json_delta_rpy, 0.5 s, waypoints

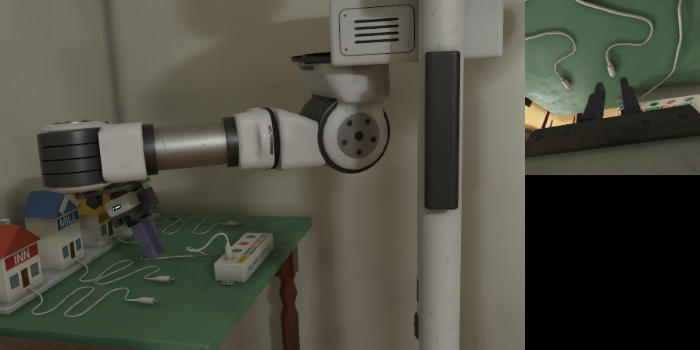R 621 -183 863, -37 1 -93, -1 -100 -1, 25. Base. Camera 140 904 1251, 23 -95 -21, -97 -22 -6

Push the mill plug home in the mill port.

{"arm": {"position": {"x": -7.0, "y": 0.4, "z": -32.3}, "rotation": {"roll": 0.1, "pitch": 6.8, "yaw": 0.0}}, "base": {"forward": 0.1, "left": -0.1, "turn_left": 0.0}}
